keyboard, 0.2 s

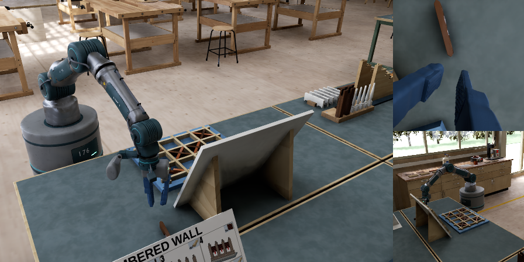R -144 754 910, 4 99 -11, -100 5 8, 24. Base. Camera 825, 0 47 88, 100 0 0

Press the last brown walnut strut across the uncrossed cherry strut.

> d14 f2 s33 k2 q14 j2
